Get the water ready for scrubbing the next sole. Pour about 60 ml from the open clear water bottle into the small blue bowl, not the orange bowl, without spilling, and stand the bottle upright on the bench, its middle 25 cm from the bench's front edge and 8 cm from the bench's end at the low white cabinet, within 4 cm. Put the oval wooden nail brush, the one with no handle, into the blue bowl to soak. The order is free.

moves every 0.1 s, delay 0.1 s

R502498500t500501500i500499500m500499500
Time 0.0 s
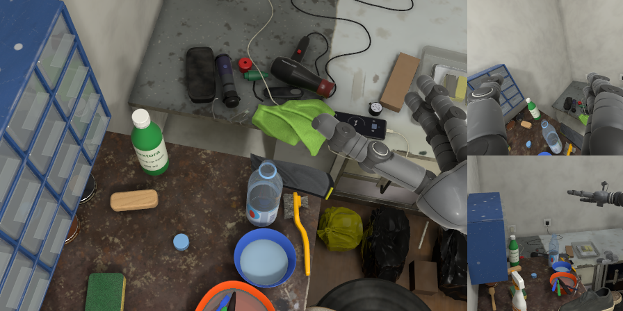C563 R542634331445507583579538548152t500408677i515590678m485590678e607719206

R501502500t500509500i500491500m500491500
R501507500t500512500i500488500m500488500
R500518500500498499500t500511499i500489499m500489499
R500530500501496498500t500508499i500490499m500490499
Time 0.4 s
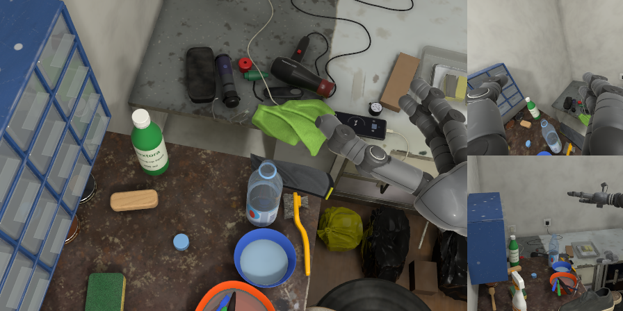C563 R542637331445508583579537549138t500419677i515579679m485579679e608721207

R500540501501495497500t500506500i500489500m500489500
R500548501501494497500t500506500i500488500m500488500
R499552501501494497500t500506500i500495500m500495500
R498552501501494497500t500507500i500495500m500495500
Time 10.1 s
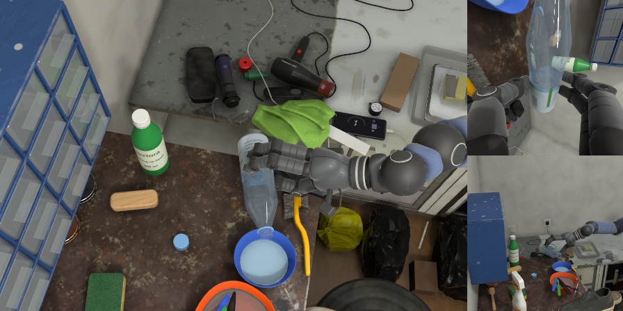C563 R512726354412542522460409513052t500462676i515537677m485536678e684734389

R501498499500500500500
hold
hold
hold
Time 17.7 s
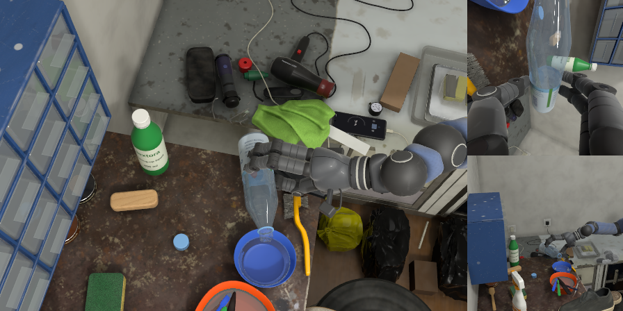C563 R512726354412542522460409513051t500462676i515537677m485536677e684736388

hold
hold
hold
hold
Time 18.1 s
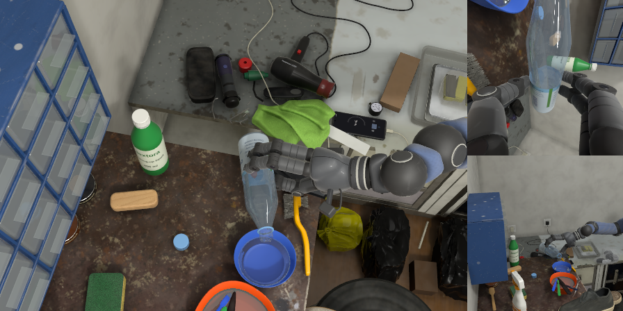C563 R512726354412542522460409513051t500462676i515537677m485536677e684736388

hold
hold
hold
hold
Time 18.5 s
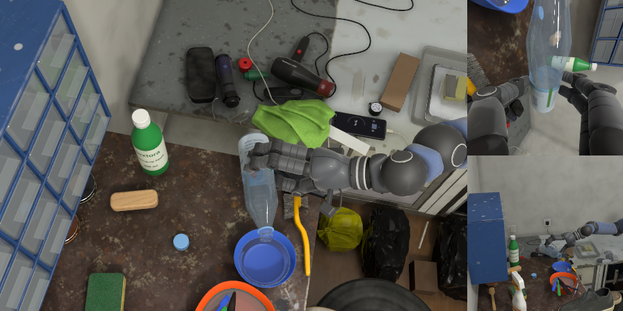C563 R512726354412542522460409513051t500462676i515537677m485536677e684736388

hold
hold
R501497499499501501500
R501496499496502502500e500503497
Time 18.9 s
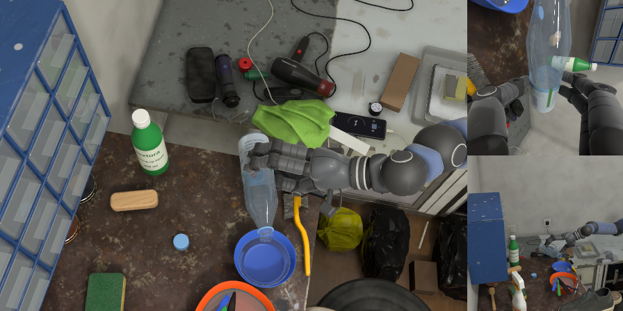C563 R512726354412542522460409513051t500462676i515537677m485536677e684736388

R501494500493503503500
R501492500490505503500
R500491499487507504500
R498490499485508506500
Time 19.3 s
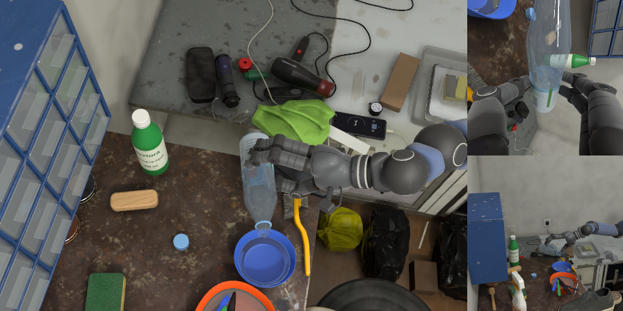C563 R512724354412542523465410527051t500462676i515537677m485536677e683739385

R496489500484508506500
R494490501484508506500
R492491501484508506500
R491493501484508506500e488517475
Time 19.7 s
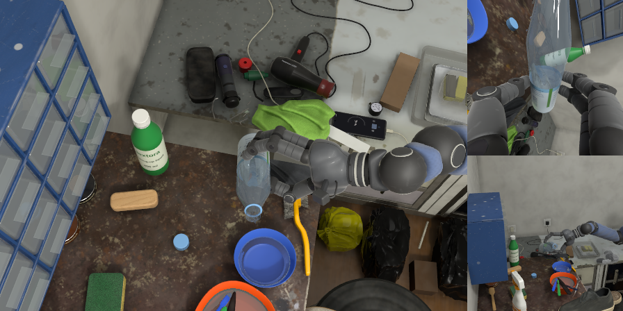C563 R509720354411540523478419555051t500462676i515537677m485536677e679751371

R491494500484509506500e488516476
R490496501484509506500
R489497501484508507500
R490498501485508507500
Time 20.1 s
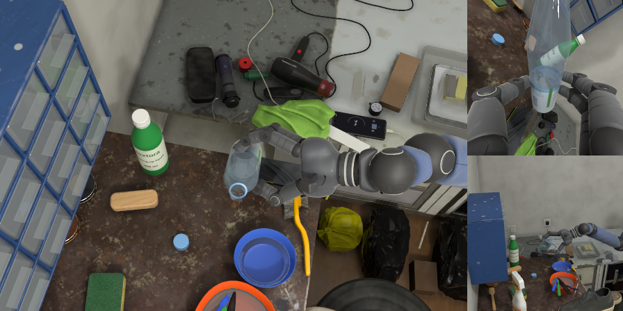C563 R504719355411539525492434575051t500462676i515537677m485536677e673758359

R490497501485508506500
R490498501484509506500e485512473
R490497501484509506500e485511474
R490497501484508506500e485510474
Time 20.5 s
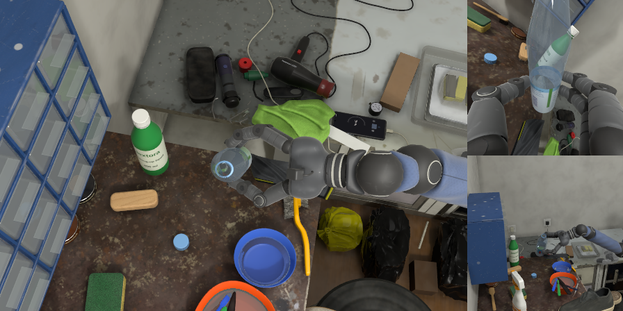C563 R500720355411538527505451587051t500462676i515537677m485536677e669762350

R489497501484508507500
R490498501484509506500
R490497501484509506500
R490497501485508506500
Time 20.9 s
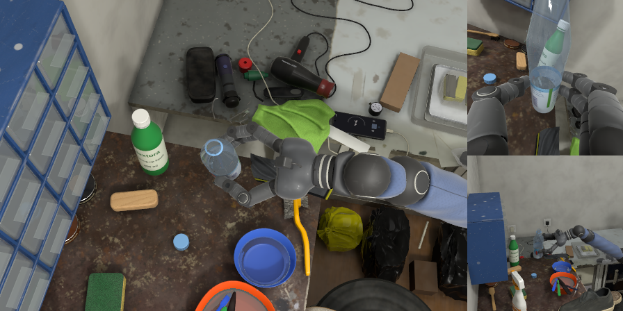C563 R494719356412537529522478595051t500462676i515537677m485536677e660767334

R489499501485508506500e483505475
R488500501486507506500e483503480
R488507501491505504500e489502487
R489514502496503502500e497500495
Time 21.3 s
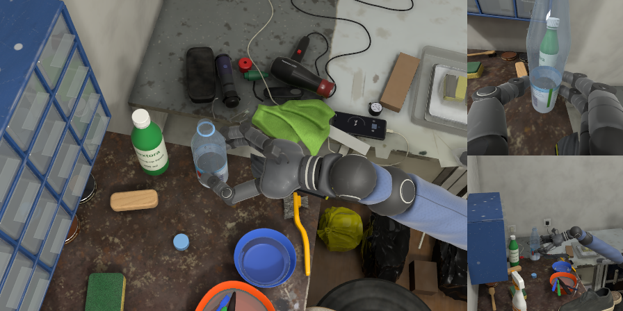C563 R488721356412537530532499595051t500463676i515537677m485536677e654769325

R494515501e502500499
R499514500e505501499
R501510499e505502499
R501506499
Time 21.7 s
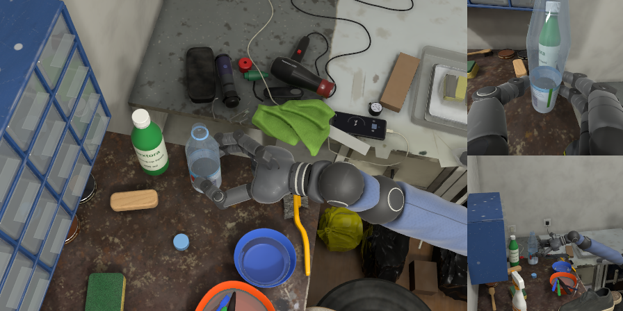C563 R486728356412537530533500594051t500463676i515537677m485536677e655769324

R501503499
hold
R502498500
hold
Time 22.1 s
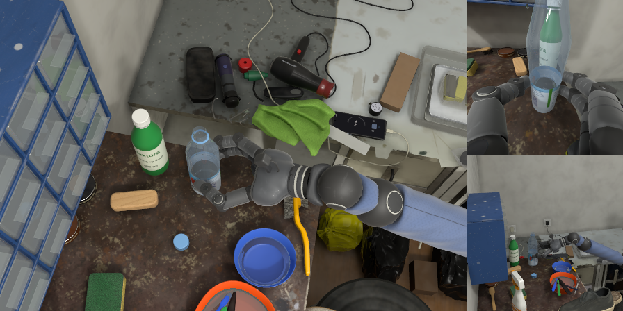C563 R486729356412537530533500594051t500463676i515537677m485536677e657770324

R501498500t500510498i500493499m500493499
Rt500503500i500498500m500498500
Rt500499500i500501500m500501500
Rt500498500i500502500m500502500
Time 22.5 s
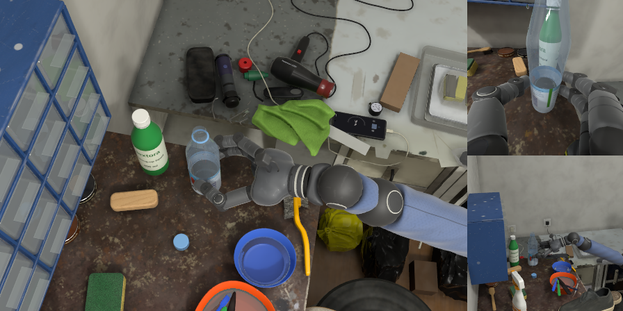C563 R486729356412537530533500594053t500462677i515538678m485536678e657770324

Rt500497500i500503500m500503500
Rt500496500i500504500m500504500
Rt500494500i500506500m500506500
Ri500504500
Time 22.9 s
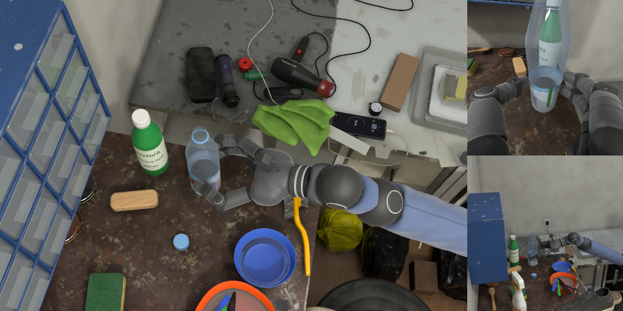C563 R486729356412537530533500594061t500458677i515541678m485540678e656770324

hold
Rt500499500
hold
hold
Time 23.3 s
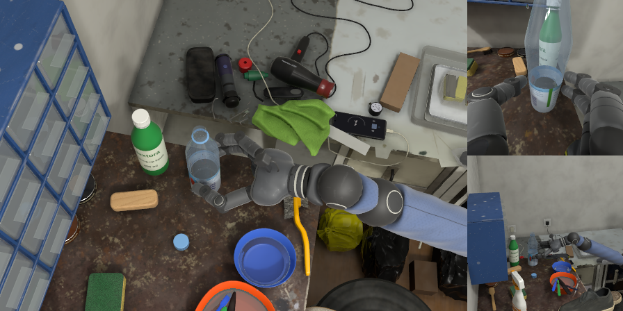C563 R486729356412537530533500594068t500454677i515544678m485544678e656770324

R506496498t500497500i500503500m500504500
R512494495
R521490490500500499500
R527487484499501498500e512502502
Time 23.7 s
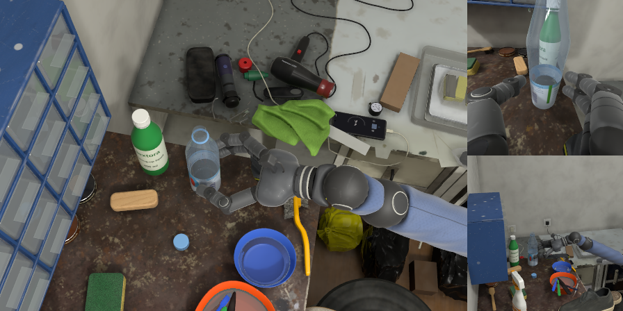C563 R490728355412537530533500594072t500452677i515546678m485547678e658770324

R522488474499502496500e506497514
R512491466499503495500e495489531
R503496464498504494500e483481543
R495498468498504494500e470477540
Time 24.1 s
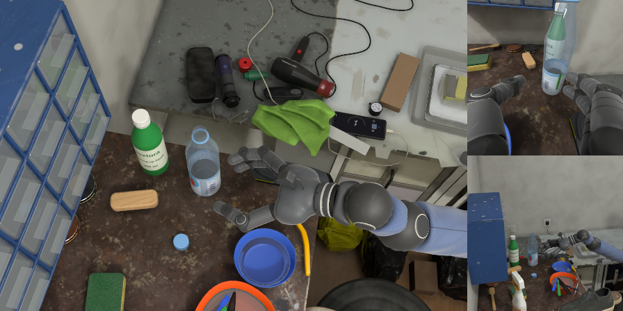C563 R497724342416543533536500593073t500451676i515547678m485548678e659767335

R489499472498503494500e460474534
R486499473498503494500m500499500e453469533
R481499476498503494500e446463529
R474499479498504493500e440459524
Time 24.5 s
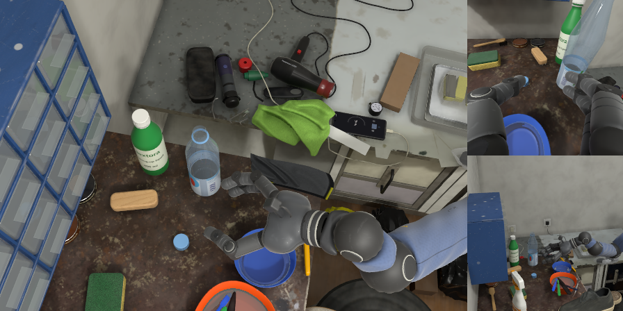C563 R491725330421550535541499591073t500451676i515547678m485547678e639752351

R468499482498504492500e440459516
R461498490497505492500
R454497497497505491500
R451497504497504491500
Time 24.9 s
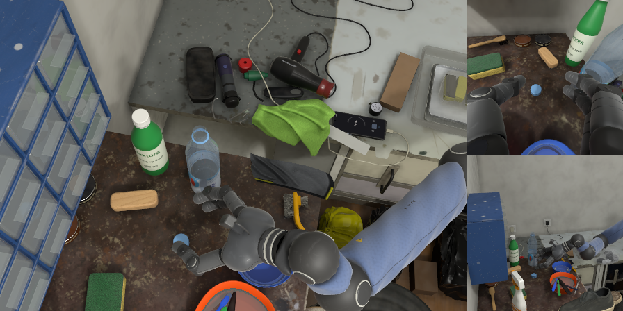C563 R477727326429558539547497588073t500451676i515547678m485547678e620738358

R450497511496504492500
R452499518496503493500
R455500524497503493500
R463504527498503494500
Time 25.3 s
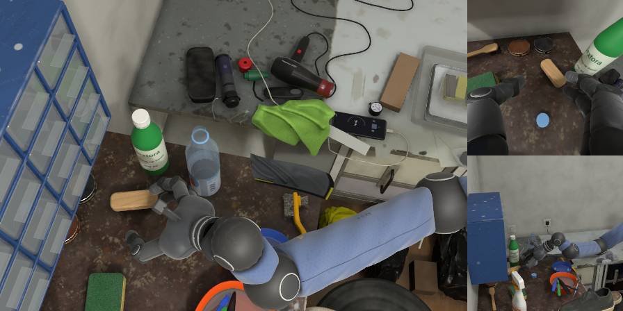C563 R453727334441569541552494585073t500451676i515547678m485547678e599734335

R471507527498503495500
R483510519498502497500
R492509511499501498500
R499507503
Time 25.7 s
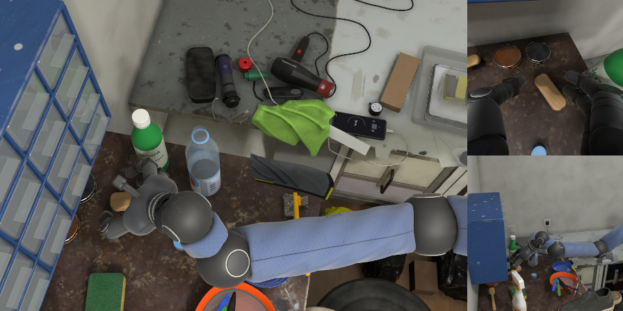C563 R444731342447574541555493583073t500451677i515547678m485547678e592731327

R501502500
hold
hold
Rt500499500i500502500m500502500
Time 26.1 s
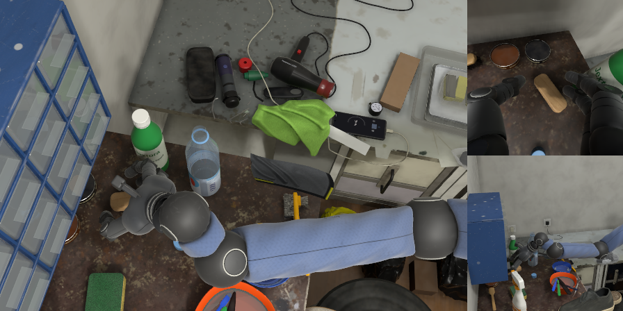C563 R444732342447574541555493583073t500451676i515547678m485547678e592732326

R503499500
R505499501500499499500
R506500502501498498500
R505500502501497497500
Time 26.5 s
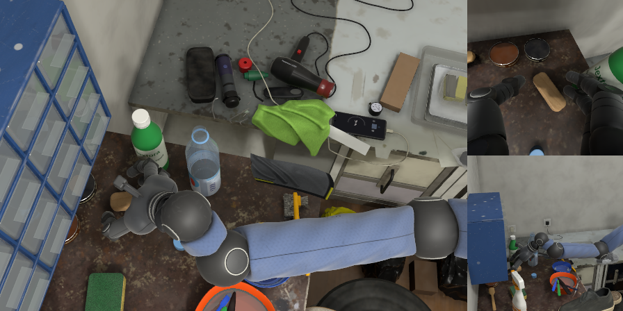C563 R445733343447574541554492584075t500450676i515548678m485548678e593732326

R505501501501497496500
R505502500501497496500
R505503501501497496500
R504503501501497497500
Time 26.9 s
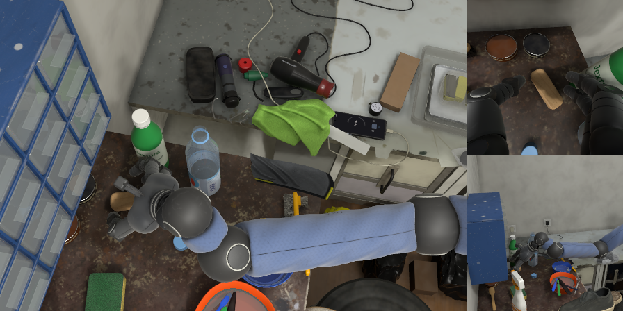C563 R447735343450577540549487586076t500450676i515549678m485549678e594732328

R504502501501497498500
R504502500
R503502500500500499500
R503503500
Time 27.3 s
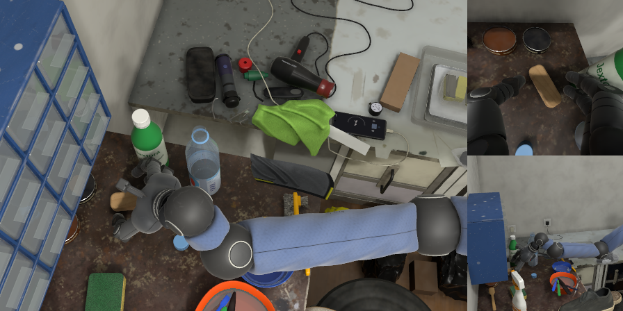C563 R448737344451578539546485587076t500450676i515549678m485549678e595733328

R503503500
R503503500
R502503500
R502503500
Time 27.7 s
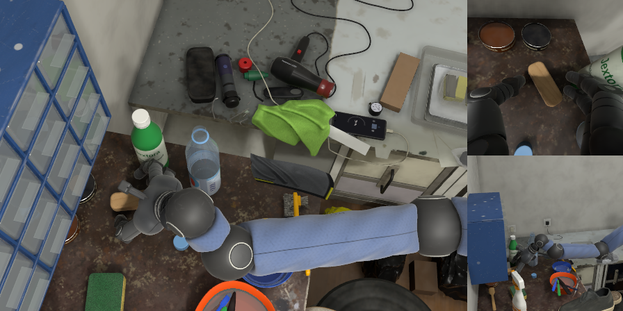C563 R449739344451578539546485587076t500450676i515549678m485549678e595734328

R502503500
R502503500
R501504500
R501504500
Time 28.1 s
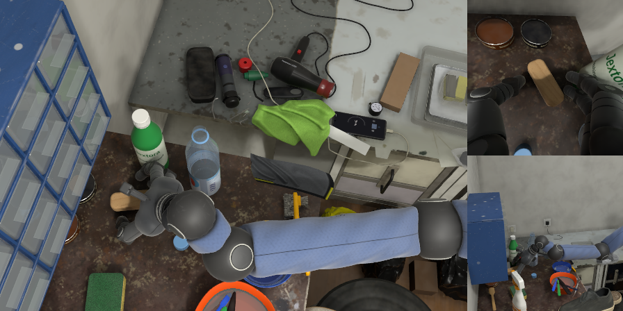C563 R449742344451578539546485587076t500450676i515549678m485549678e596735327

hold
R501498500
hold
hold
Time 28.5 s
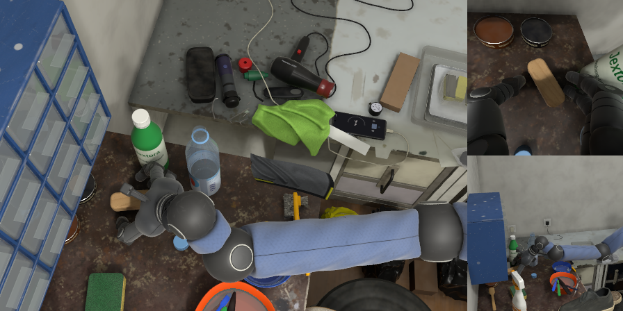C563 R449742344451578539546486587075t500450676i515549678m485549678e597736326

hold
Rt500499500
hold
R502498500t500505500i500495500m500495500
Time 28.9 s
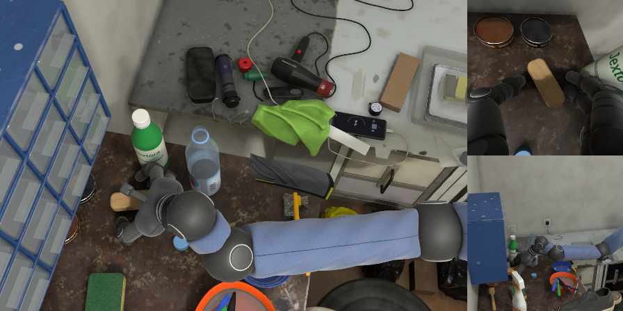C563 R449742344451578539546485587076t500450676i515549678m485549678e596736326

hold
Ri500495500m500495500
Rt500505500i500495500m500495500
Rt500505500i500495500m500495500
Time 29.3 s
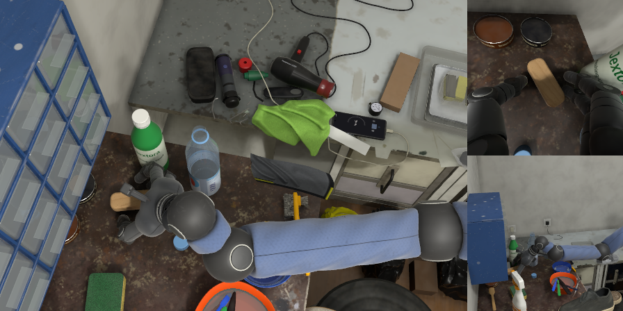C563 R449742344451578539546485587065t500455676i515543678m485543678e597736326

Rt500505500i500495500m500495500
Rt500505500i500496500m500495500
Rt500505500i500495500m500495500
Rt500505500m500495500
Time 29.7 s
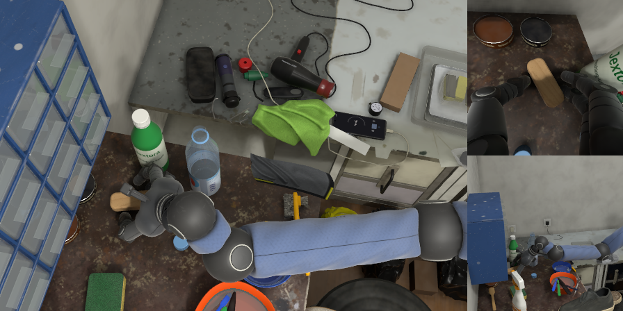C563 R449742344451578539546485587053t500462677i515538678m485537678e597736326

Rt500505500i500496500m500495500
Rt500505500i500496500m500495500
Rt500505500i500496500m500495500
Rt500499500i500496500m500501500
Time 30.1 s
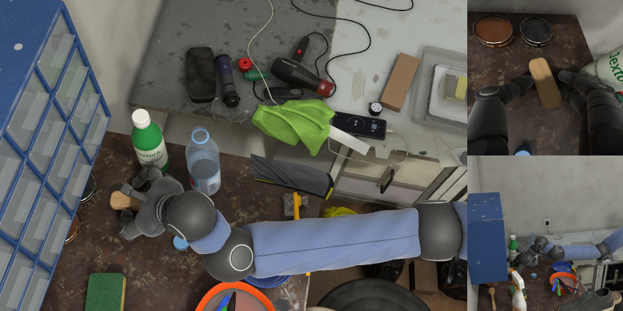C563 R449742344451578539546485587044t500467677i515534678m485533678e597736326

Rt500498500i500496500
Ri500496500
Ri500496500m500501500
Ri500496500
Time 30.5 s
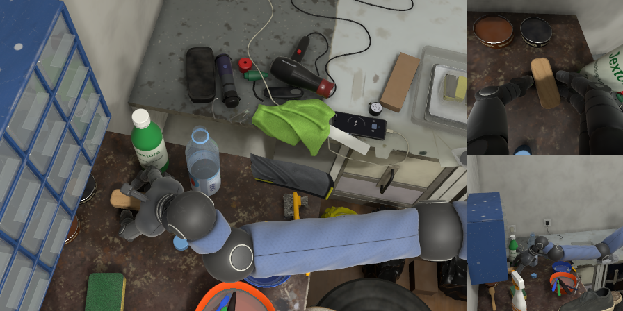C563 R449742344451578539546485587043t500466677i515529678m485534678e597736326

Ri500496500
Ri500496500
Ri500496500
Ri500496500
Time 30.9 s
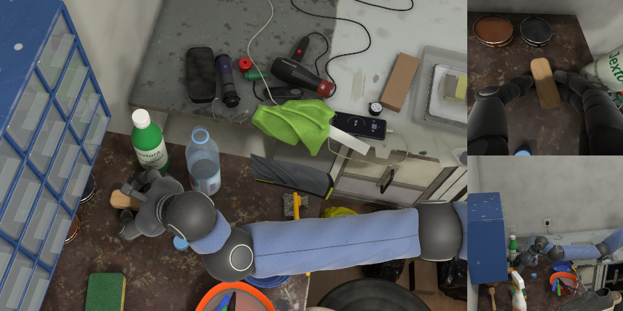C563 R449742344451578539546485587041t500465677i515524678m485534678e597736326

Ri500496500
Rt500501500i500501500m500499500
Rt500505499i500498499m500496499
Rt500509498i500495499m500494499
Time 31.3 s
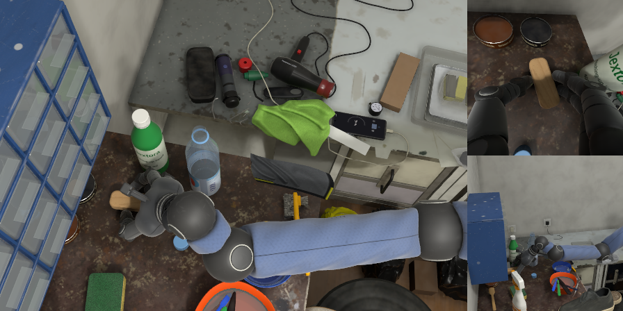C563 R449742344451578539546485587039t500466677i515523678m485533678e597736326

Rt500510498i500493498m500493499
Rt500508498i500492498m500495499
Rt500509498i500490497m500494499
hold
